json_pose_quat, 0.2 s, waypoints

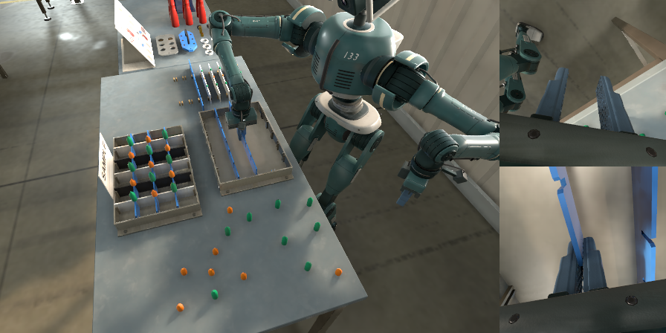R 414 -142 52, 0 0 -100, 93 -37 0, 4. L 275 445 175, 1 0 -100, 96 27 0, 32. Base. Camera 931 558 898, -40 -50 -76, -78 62 0
{"right": {"position": [0.414, -0.142, 0.052], "rotation": [0.001, 0.829, 0.559, -0.001], "gripper": 0.004}, "left": {"position": [0.275, 0.445, 0.175], "rotation": [0.003, 0.604, 0.797, 0.000], "gripper": 0.032}, "base": [0.000, 0.000, 0.000]}

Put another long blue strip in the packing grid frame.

{"right": {"position": [0.414, -0.142, 0.038], "rotation": [0.001, 0.829, 0.560, 0.000], "gripper": 0.000}}
